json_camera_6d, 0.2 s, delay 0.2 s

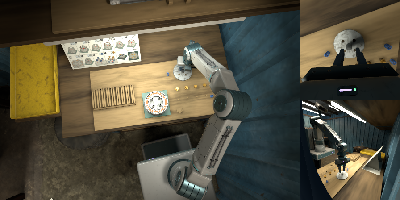R 200 -180 1112, 0 19 98, 100 8 -1, 34. Base. Camera 1128, 0 -19 -98
{"arm": {"position": [0.200, -0.180, 1.112], "rotation": [0.078, -0.979, 0.189, 0.997, 0.077, -0.014], "gripper": 0.034}, "base": [0.000, 0.000, 0.000]}

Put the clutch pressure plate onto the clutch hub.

{"arm": {"position": [0.197, -0.176, 1.146], "rotation": [0.079, -0.979, 0.189, 0.997, 0.077, -0.015], "gripper": 0.034}, "base": [0.000, 0.000, 0.001]}
